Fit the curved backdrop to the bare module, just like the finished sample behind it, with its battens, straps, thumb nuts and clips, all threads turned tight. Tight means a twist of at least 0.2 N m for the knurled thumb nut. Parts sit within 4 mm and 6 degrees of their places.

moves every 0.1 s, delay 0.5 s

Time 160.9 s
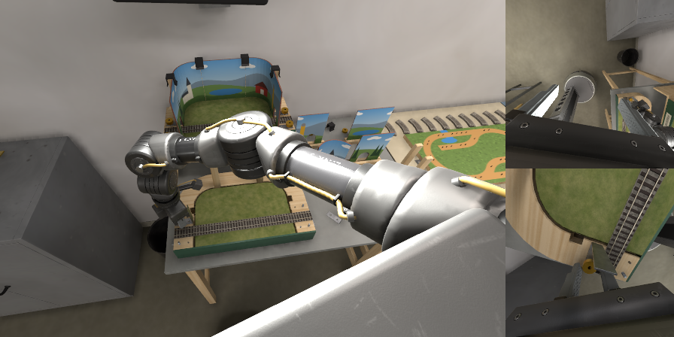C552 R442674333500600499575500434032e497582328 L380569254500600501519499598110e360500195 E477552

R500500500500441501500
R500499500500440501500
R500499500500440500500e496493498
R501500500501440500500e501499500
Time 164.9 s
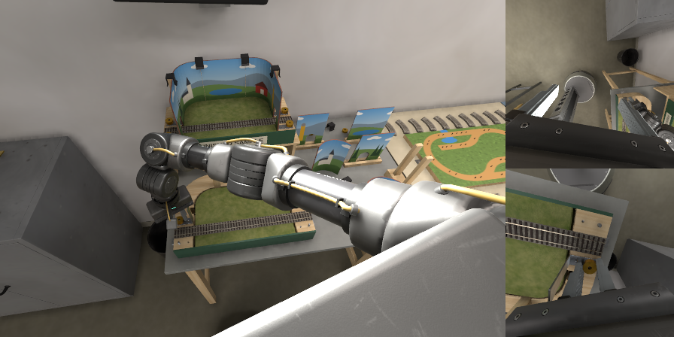C552 R442674333500600500412500452024e500595323 L380569254500600501519499598110e360500195 E477552

hold
R500500500500499500510
R500500500500499500507
hold
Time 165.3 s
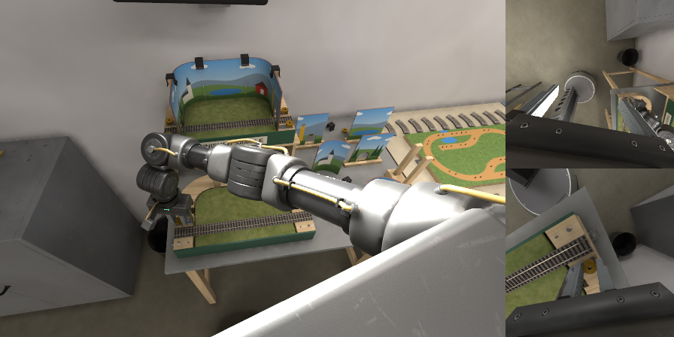C552 R442674333500600500401500510024e500595322 L380569254500600501519499598110e360500195 E477552

hold
R500500500500496500500
R500500500500476500500
R500499500500453501500
R500499500500441501500
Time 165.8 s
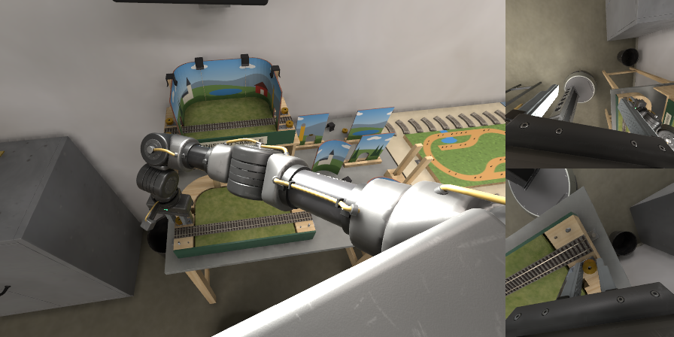C552 R442674333500600500401500511032e500595322 L380569254500600501519499598110e360500195 E477552

R501500500500439500500
R500500500500439500500
R500500500500439500500
R500500500500438501500
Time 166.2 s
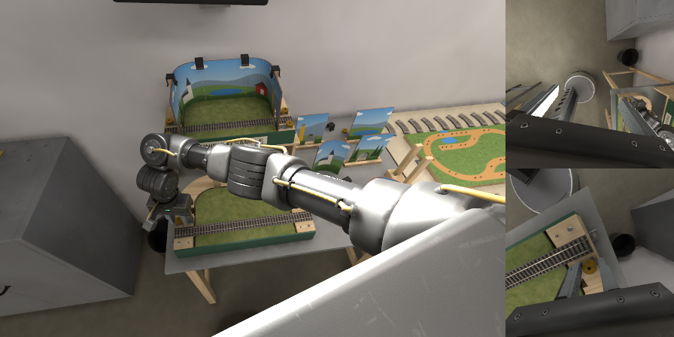C552 R442674333500600500400500497031e499594323 L380569254500600501519499598110e360500195 E477552

R500499500500438501500
R501500500500440500500
R501500500500439500500e496487504
R500500500500439501500
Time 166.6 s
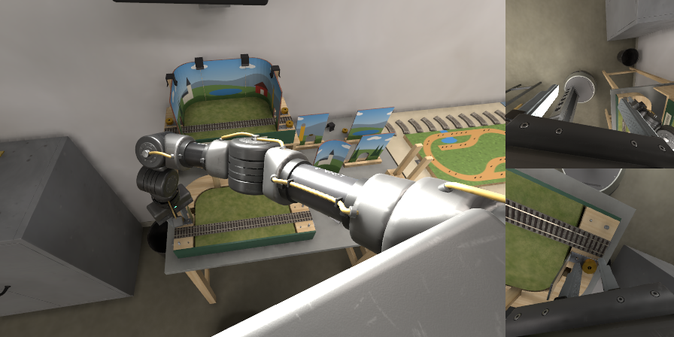C552 R442674333500600500437500422031e499591324 L380569254500600501519499598110e360500195 E477552

R500499500500439501500
R500499500501439500500
R500499500501438500500
R500500500500438501500
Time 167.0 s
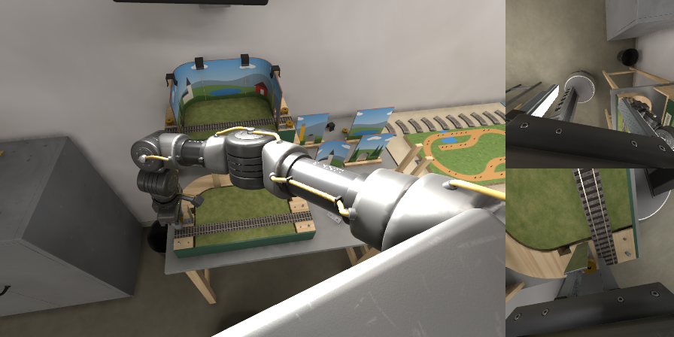C552 R442674333500600499521499402031e499588326 L380569254500600501519499598110e360500195 E477552

R500500500500439501500
R500500501500439500500
R500500500500439500500
R500499500500439501500
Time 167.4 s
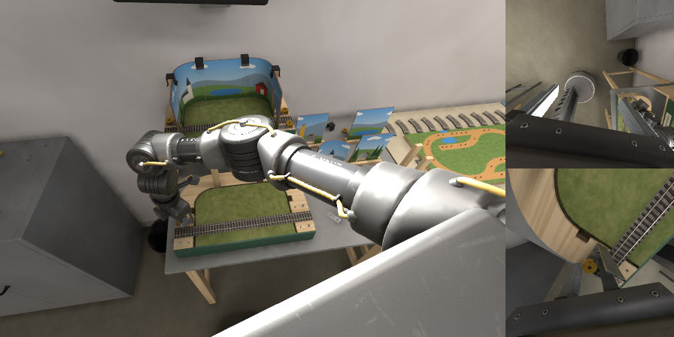C552 R442674333500600500589500454031e497583327 L380569254500600501519499598110e360500195 E477552

R501499500500439501500
R501500500500439500500
R500500500500440500500
R500500500500440501500e499494501
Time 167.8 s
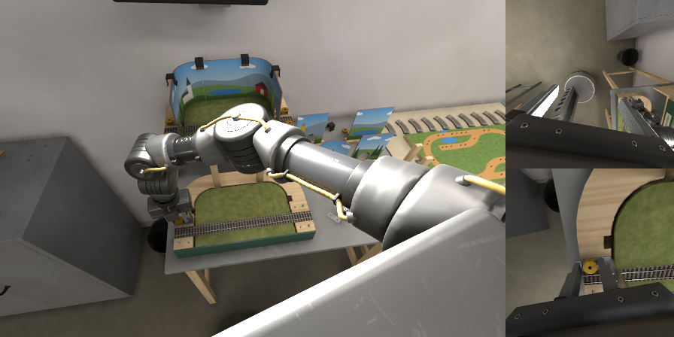C552 R442674333500600500592500540031e496578328 L380569254500600501519499598110e360500195 E477552

R500499500500439501500e502500502
R500500500500439501500e502501501
R500500500500443500469e499501498
R501500500500464500500
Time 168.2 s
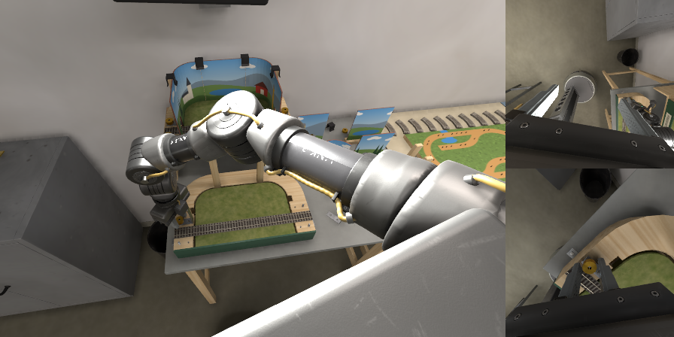C552 R442674333500600499527501596031e494572329 L380569254500600501519499598110e360500195 E477552

R500500500500486500500
hold
R500500500500504500500
R500500500500525500500
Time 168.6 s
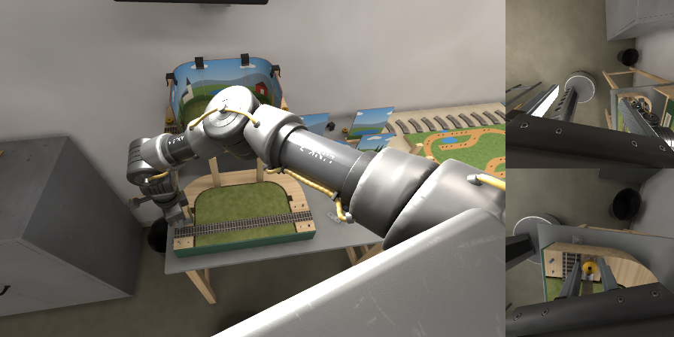C552 R442674333500600499442500582031e493570329 L380569254500600501519499598110e360500195 E477552

R500500500500547500500
R500500500500559500500
R500500500500562500500
R500500500500561500500
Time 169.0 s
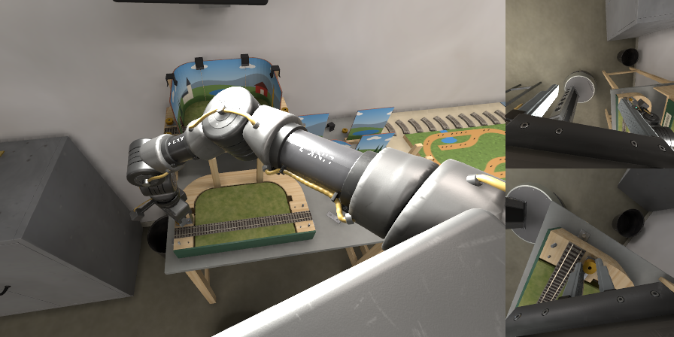C552 R442674333500600499419500559023e493570329 L380569254500600501519499598110e360500195 E477552

R500500500500562500500
R500500500499562500500
R500500500499561500500
R500500499499561500500
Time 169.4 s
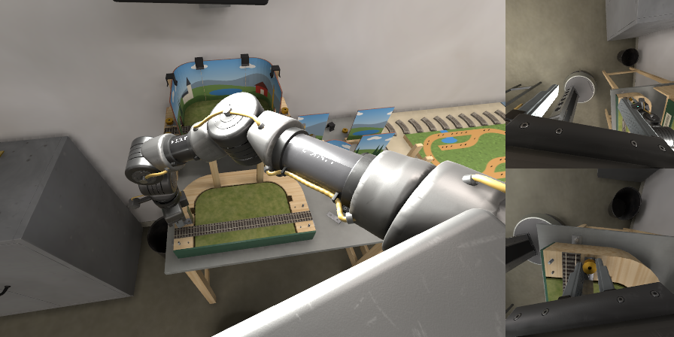C552 R442674333500600500464500593023e495574329 L380569254500600501519499598110e360500195 E477552

R500500499500560500500
R500500499499561500500
R500500499499561500500
R500500499499561499500
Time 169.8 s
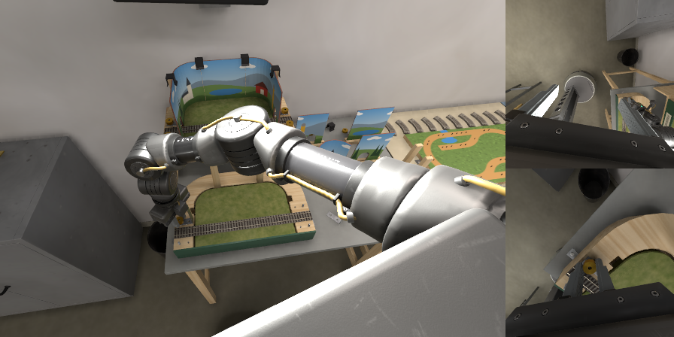C552 R442674333500600500549500587023e497580328 L380569254500600501519499598110e360500195 E477552

R500500499499561499500
R500500499500561500500
R499500499500561500500
R499500499499562500500
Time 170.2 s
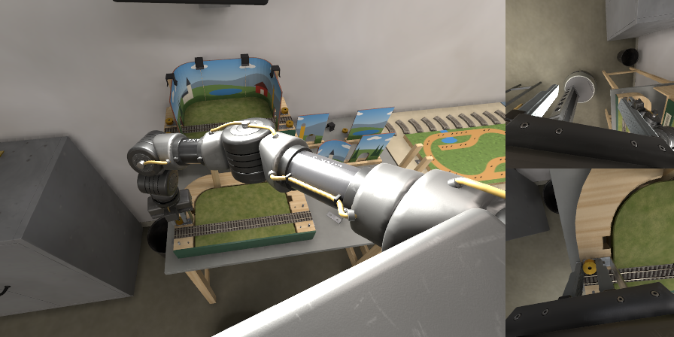C552 R442674333500600500599500517023e498585327 L380569254500600501519499598110e360500195 E477552

R499500499499561500500
R499500499499561500500
R499500500499562500500
R499500500499562500500
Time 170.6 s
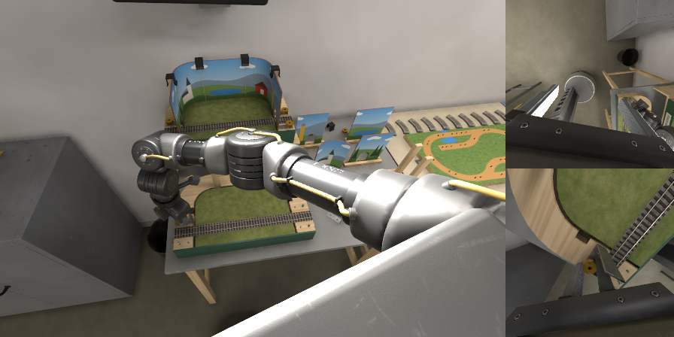C552 R442674333500600500575500434023e499589326 L380569254500600501519499598110e360500195 E477552

R499500500500560500500
R499500500500561500500e500501499
R499500500500562500500
R499500500500561500500e499498501
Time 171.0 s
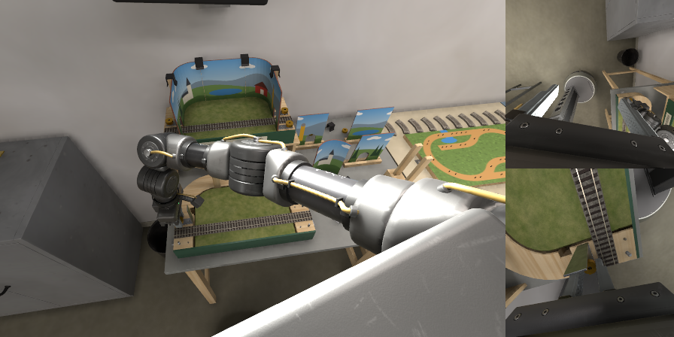C552 R442674333500600500497500400023e500593324 L380569254500600501519499598110e360500195 E477552

R499500500500557500500
R500500500500536500500
R500500500500515500500
hold
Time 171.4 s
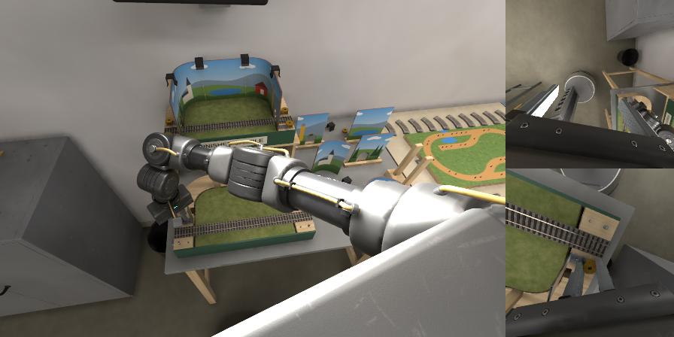C552 R442674333500600500420500440023e500595322 L380569254500600501519499598110e360500195 E477552

hold
R500500500500500500510
R500500500500500500509
hold
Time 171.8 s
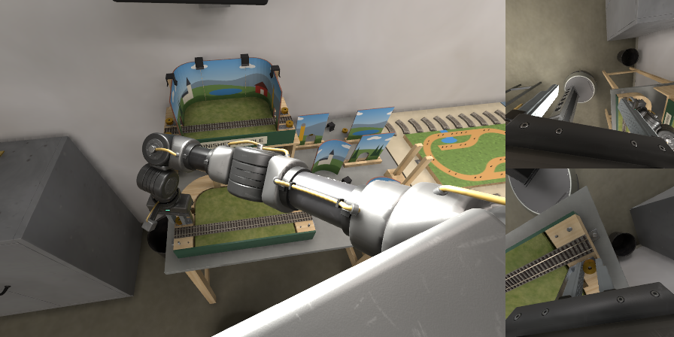C552 R442674333500600500401500510023e500596322 L380569254500600501519499598110e360500195 E477552

hold
R500500500500496500500
R500500500500475500500
R500500500500453500500
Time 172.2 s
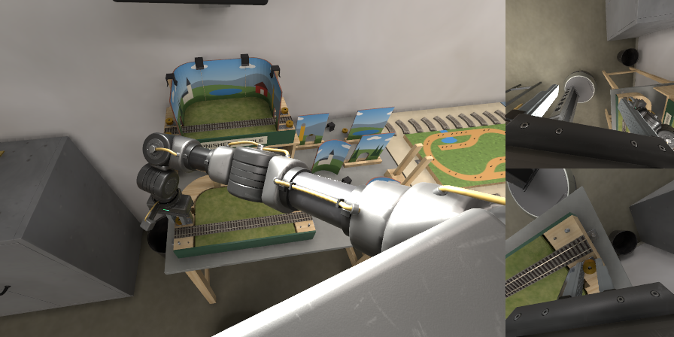C552 R442674333500600500401500513026e500596322 L380569254500600501519499598110e360500195 E477552

R500499500500442500500e499489506
R501499500500440500500
R501499501500438500500
R500500500499439500500
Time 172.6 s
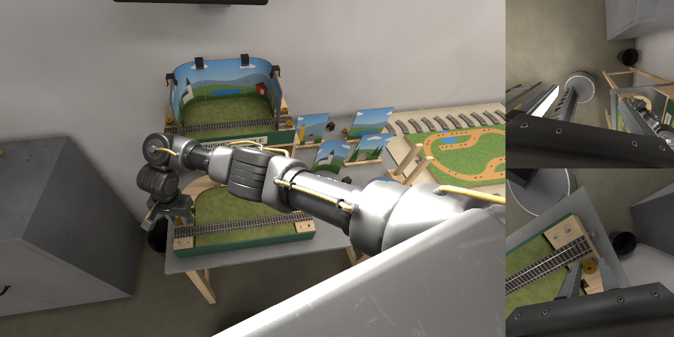C552 R442674333500600500400500507032e500596322 L380569254500600501519499598110e360500195 E477552

R500500500500439500500
R500500500500439501500
R500500500500440501500
R500499500500439500500
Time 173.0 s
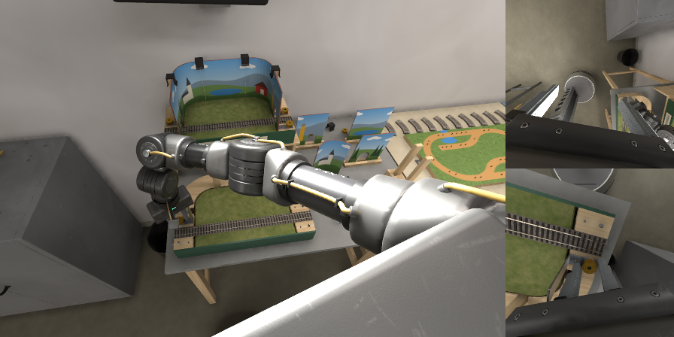C552 R442674333500600500428500431032e500592324 L380569254500600501519499598110e360500195 E477552

R500499500500439500500
R500500500500439500500
R500500500500439501500
R500499500500439501500e498486505
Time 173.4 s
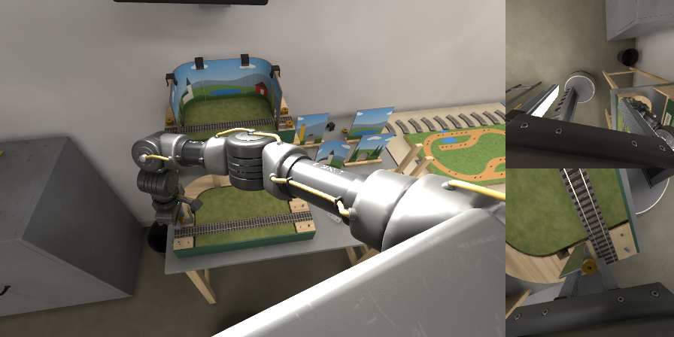C552 R442674333500600500508500400032e499589325 L380569254500600501519499598110e360500195 E477552

R501499500500439501500
R500500500500439500500
R500500500500439500500
R500499500500439501500
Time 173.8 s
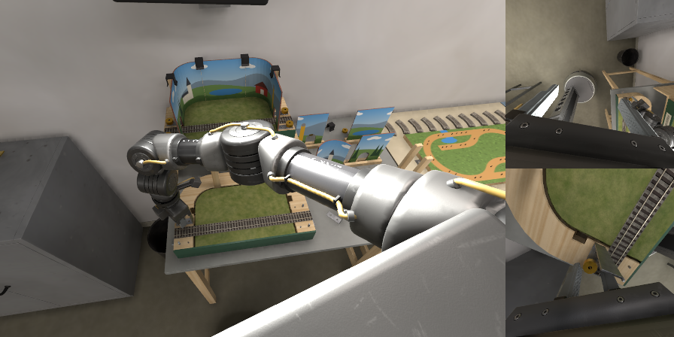C552 R442674333500600500582500443032e498585327 L380569254500600501519499598110e360500195 E477552

R501500500500439501500
R501500500501439501500
R500499500501439501500
R500500500500439500500
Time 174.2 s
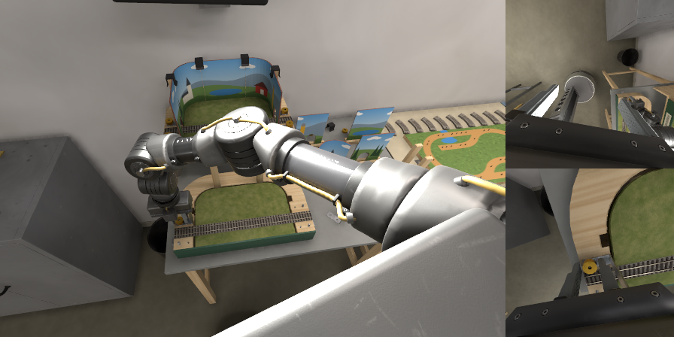C552 R441674333500600499596500528032e496580328 L380569254500600501519499598110e360500195 E477552

R500500500500440500500e496494499
R500499500500439500500e500499500
R501500500500439500500e500500500
R500500500500443501469e501500501
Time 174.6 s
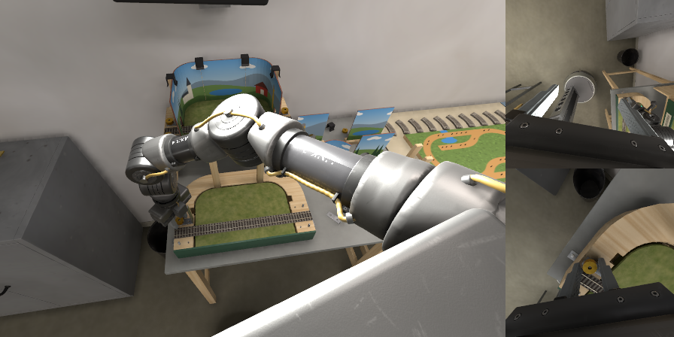C552 R442674333500600500539500592032e495574329 L380569254500600501519499598110e360500195 E477552

R500500500500464501500
R501500500500486500500
hold
R500500500500504500500
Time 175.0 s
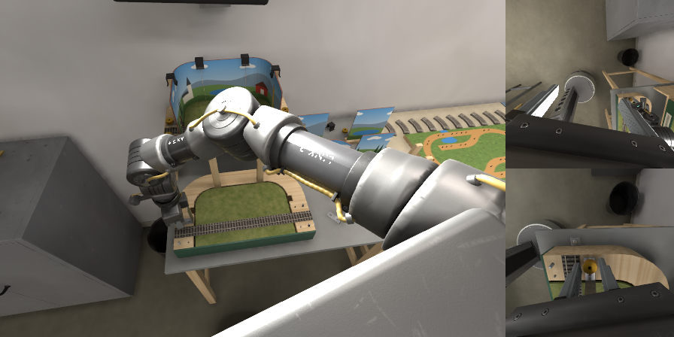C552 R442674333500600500453500588032e493571329 L380569254500600501519499598110e360500195 E477552

R500500500500525500500
R500500500500548500500
R500500500499559500500
R500500500499560500500
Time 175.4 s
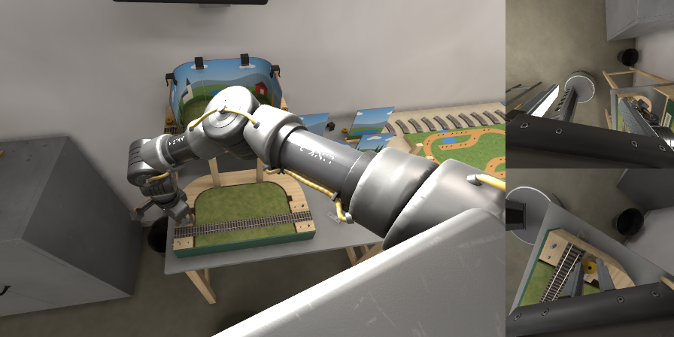C552 R442674333500600500420500560024e493570329 L380569254500600501519499598110e360500195 E477552

R500500500500561499500
R500500500500562499500
R500500500500561500500
R500500500500561500500
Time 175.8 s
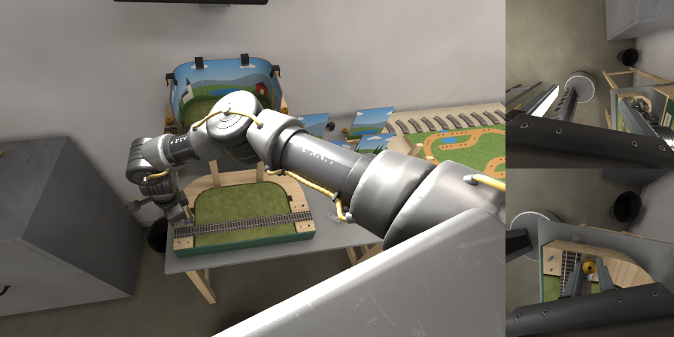C552 R442674333500600500455500590024e494573329 L380569254500600501519499598110e360500195 E477552

R500500499499561500500
R500500499499561500500
R500500499500562500500
R500500499500562500500
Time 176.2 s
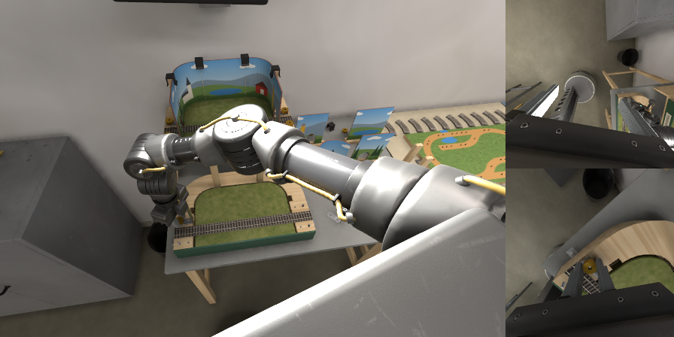C552 R442674333500600500541500591023e496579328 L380569254500600501519499598110e360500195 E477552

R500500499499561500500
R500500499499561500500
R500500499499560500500
R499500499499562500500
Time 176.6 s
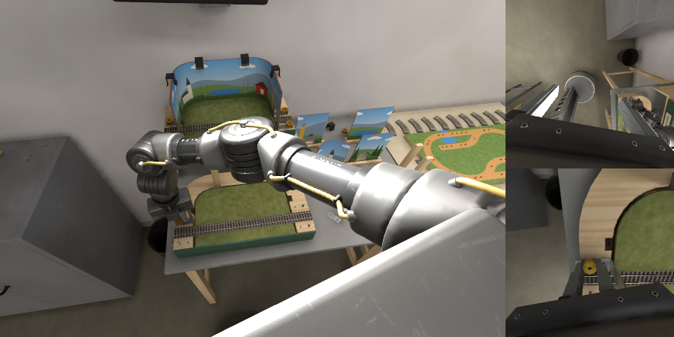C552 R442674333500600500597500526023e498584327 L380569254500600501519499598110e360500195 E477552

R499500499500562500500
R500500500500559499500
R501500500500546499500
R500501500499531500500
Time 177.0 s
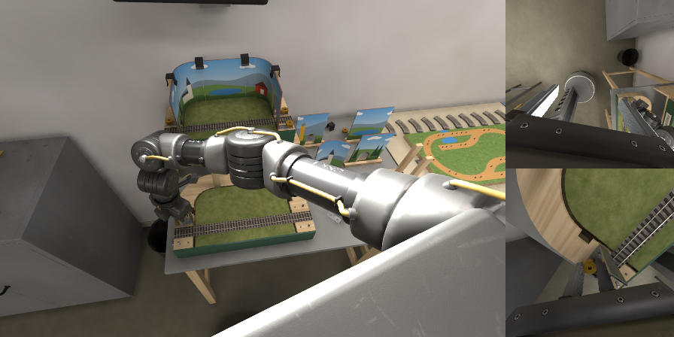C552 R442674333500600500581500442023e499588326 L380569254500600501519499598110e360500195 E477552

R500501500499522500500
R500501500500521500500
R500501500500521500500
R500500500500524500500
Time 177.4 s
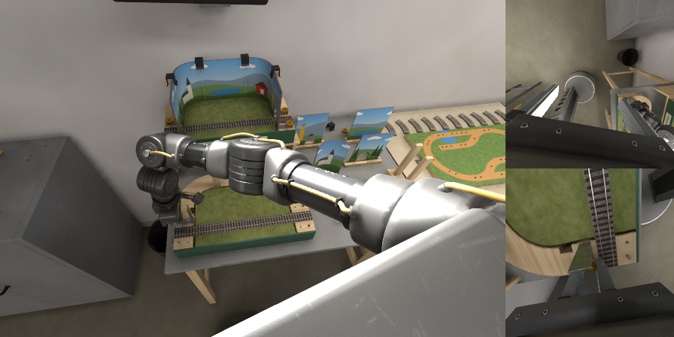C552 R442674333500600500510500401024e500592324 L380569254500600501519499598110e360500195 E477552

R501500499500537500500
R500500499500552500500
R500500499499559500500e499502498
R500501499499562500500e499498500
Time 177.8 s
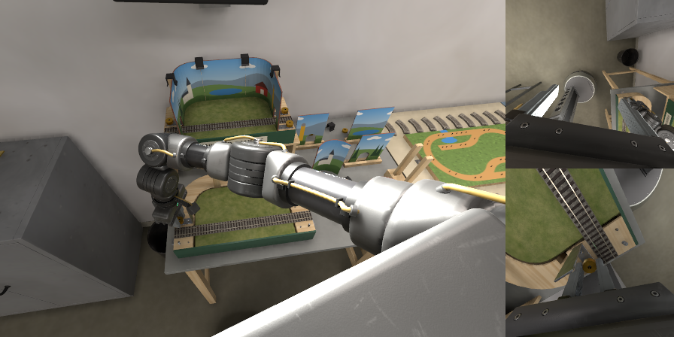C552 R442674333500600500477500403024e500593323 L380569254500600501519499598110e360500195 E477552

R500500500499561500500
R500500500499558500500e500501500
R500500500500537500500
R500500500500515500500
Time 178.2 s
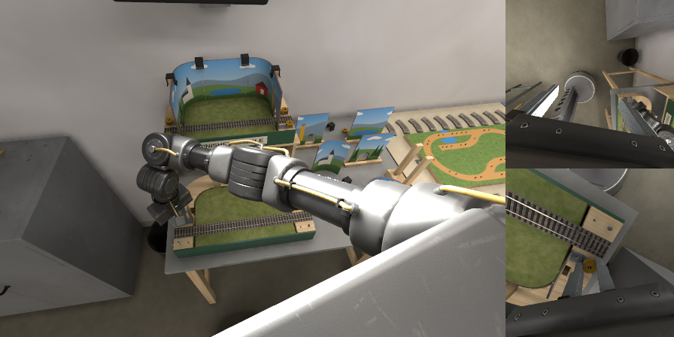C552 R442674333500600500426500433024e500596322 L380569254500600501519499598110e360500195 E477552

hold
hold
R500500500500500500510
R500500500500500500508
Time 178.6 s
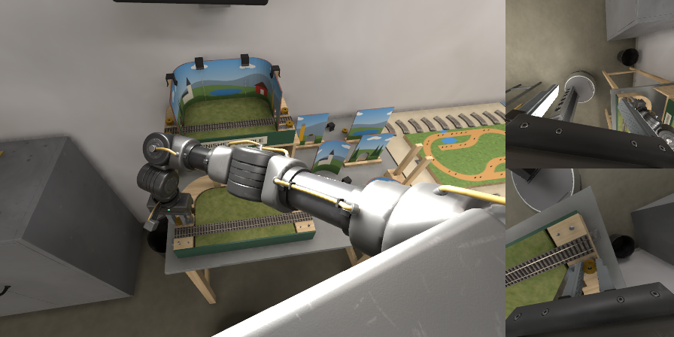C552 R442674333500600499400500509024e500595322 L380569254500600501519499598110e360500195 E477552

hold
hold
R500500500500497500500
R500500500500478500500
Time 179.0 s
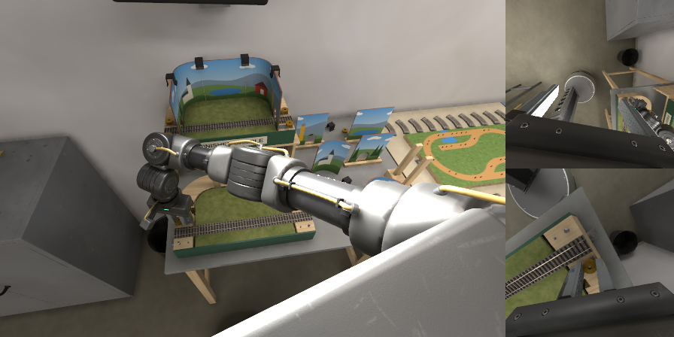C552 R442674333500600499401500514023e500595322 L380569254500600501519499598110e360500195 E477552

R500500500500458501500
R500500500500448501500
R501499500501446501500
R501499501501446500500
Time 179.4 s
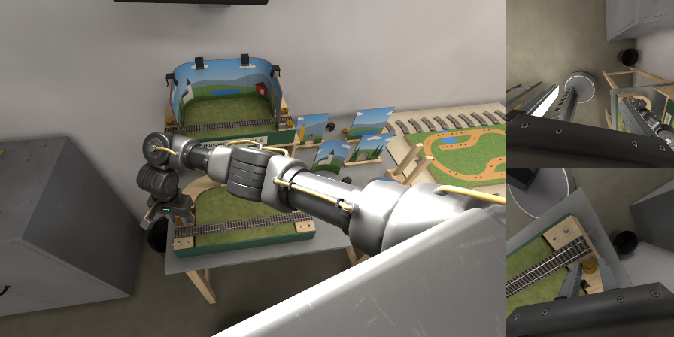C552 R442674333500600499401500514031e500595322 L380569254500600501519499598110e360500195 E477552

R500500500500446500500
R499500500500447500500
R500500500500446500500
R500499500500446500500e499488505
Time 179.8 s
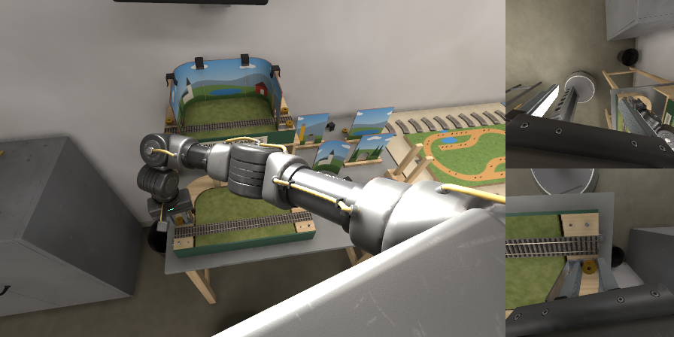C552 R442674333500600499410499457031e500594323 L380569254500600501519499598110e360500195 E477552

R500499500500446501500
R501500500500445500500
R501500500500446500500
R500499500500446500500
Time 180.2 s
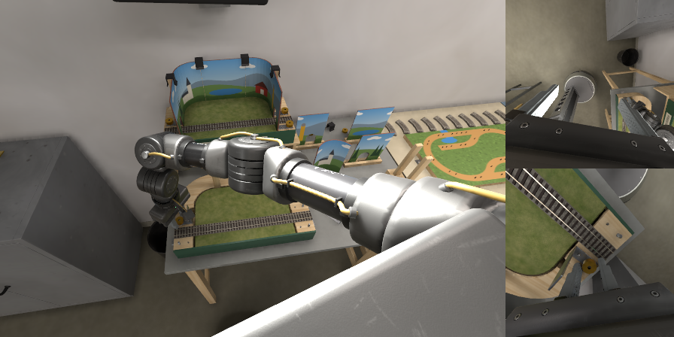C552 R442674333500600500467500406031e499591324 L380569254500600501519499598110e360500195 E477552

R500500500500446501500
R500500499500446501500
R500500500500450500469
R500500500500467500500
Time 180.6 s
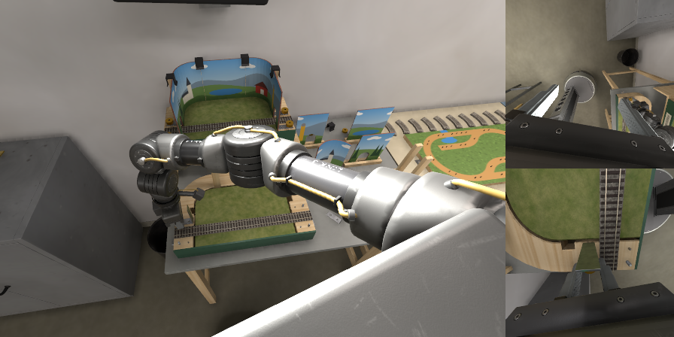C552 R442674333500600500544500410031e498587326 L380569254500600501519499598110e360500195 E477552

hold
hold
hold
hold
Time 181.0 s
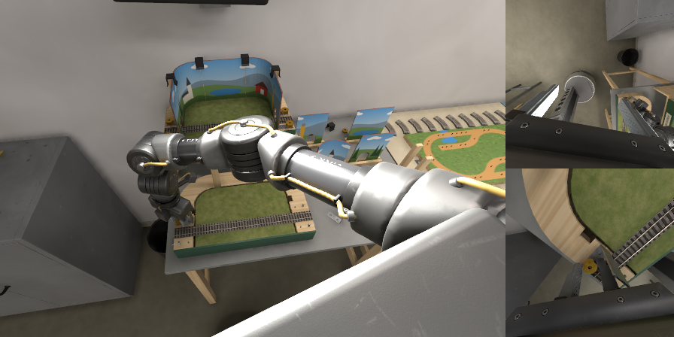C552 R442674333500600499594500467031e498584328 L380569254500600501519499598110e360500195 E477552

R500500501500504500500
R500500501500522500500
R500500500500543500500
R500500500500554500500
R500500500500556500500
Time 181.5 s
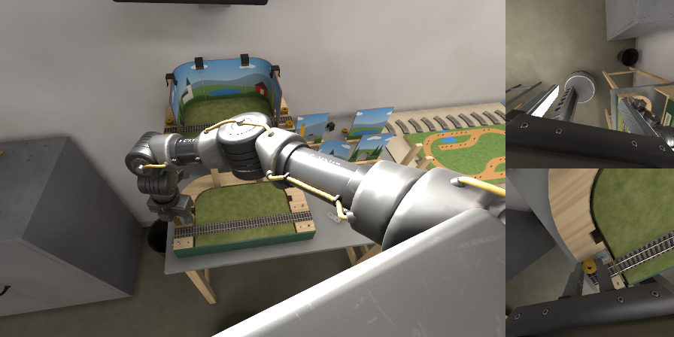C552 R442674333500600499599500486023e497582328 L380569254500600501519499598110e360500195 E477552

R500500500500555499500
R500500500500554499500
R499500500500554500500
R500500500500556500500
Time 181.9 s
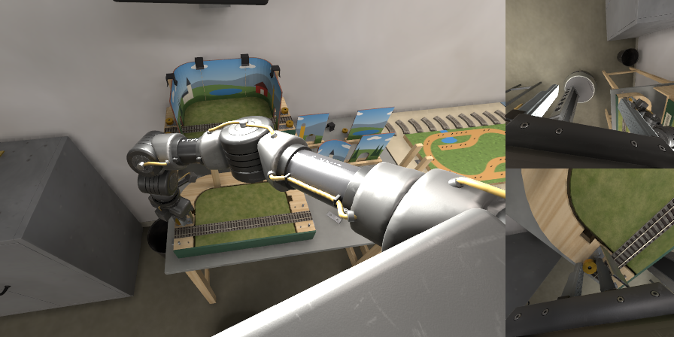C552 R442674333500600499586500448025e498584327 L380569254500600501519499598110e360500195 E477552

R501500500499556499500
R501500500499555499500
R500500500500555500500
R500500500500555500500
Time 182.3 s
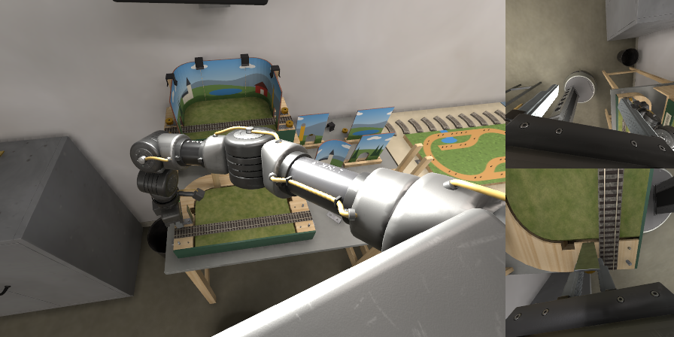C552 R442674333500600500524500403025e499588326 L380569254500600501519499598110e360500195 E477552

R500501499499555500500
R500501499499555500500e500504498
R500501499499555500500
R500500500500551500500
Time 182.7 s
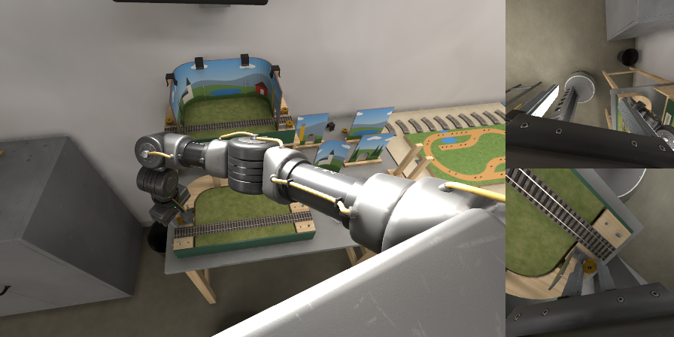C552 R442674333500600500447500415025e499591324 L380569254500600501519499598110e360500195 E477552

R500500499500534500500
hold
hold
hold
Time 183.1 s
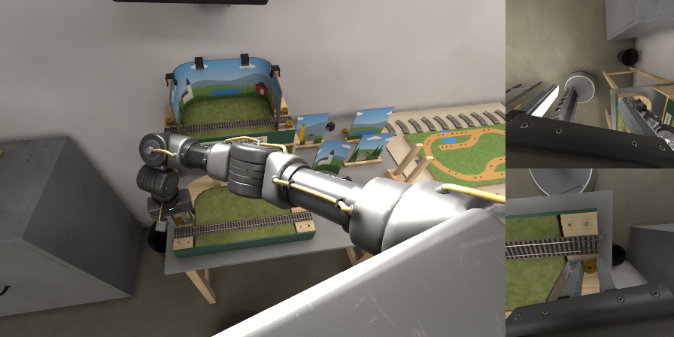C552 R442674333500600500403500477025e499594323 L380569254500600501519499598110e360500195 E477552

R500500500500501500510
R500500500500501500508
hold
hold
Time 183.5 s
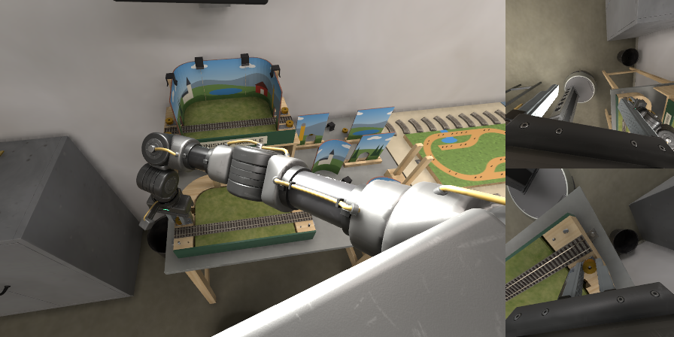C552 R442674333500600500401500517023e500595322 L380569254500600501519499598110e360500195 E477552

R500500500500488500500
R500500500500467501500
R500500500500452501500
R501500500500447500500
R500499500500446500500
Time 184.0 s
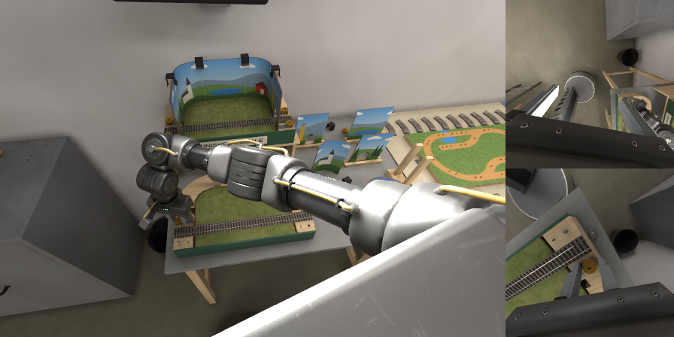C552 R442674333500600500401500517031e500595322 L380569254500600501519499598110e360500195 E477552

R500500500500446500500
R500500500500446500500
R500500500500445500500
R500499500500445501500
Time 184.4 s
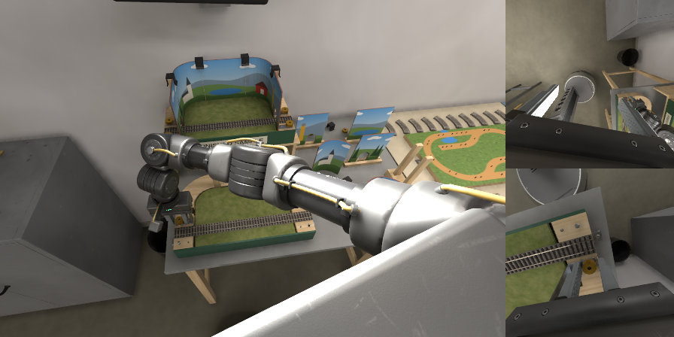C552 R442674333499600500403499477031e500594323 L380569254500600501519499598110e360500195 E477552

R500499500500446501500
R501500500500447500500
R500500500500446500500e497488503
R500499500500446501500
